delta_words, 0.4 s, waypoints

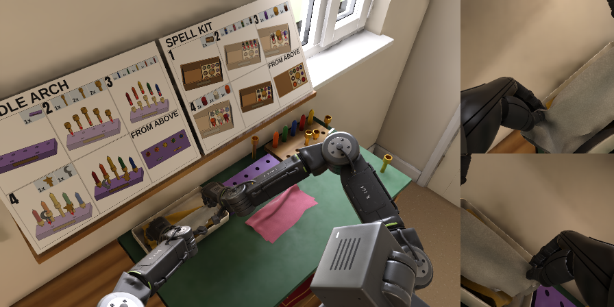R -70 977 725, -17 97 20, -63 -26 73, 0, tips 13 32 105, 18 44 106, 3 43 107, -10 39 103, -24 40 92. L -203 986 615, -17 96 20, 63 27 -73, 0, tips 13 -40 102, 18 -48 106, 5 -46 105, -11 -42 102, -23 -43 92. Base. Camera 1091, 0 72 70, 100 0 0

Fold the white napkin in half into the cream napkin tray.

R left 7 down 8 away 8 tipnear 1 tipright 1t507542471i497476486m502485491r500500500l500501500 L left 5 down 8 away 6 tipnear 2 tipright 1t506467476i498523488m500510494r500499500l500500500 B500500500
